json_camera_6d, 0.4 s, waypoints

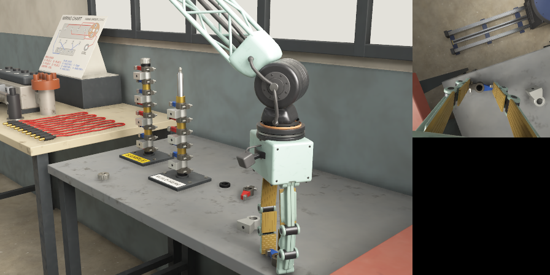R 140 227 1011, 0 97 26, -27 -24 93, 72. Camera 1227, -1 -97 -26
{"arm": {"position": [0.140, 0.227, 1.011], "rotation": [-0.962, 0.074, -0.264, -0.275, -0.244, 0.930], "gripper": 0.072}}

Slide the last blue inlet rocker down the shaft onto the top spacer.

{"arm": {"position": [0.128, 0.124, 1.010], "rotation": [-0.954, 0.084, -0.288, -0.300, -0.246, 0.922], "gripper": 0.062}}
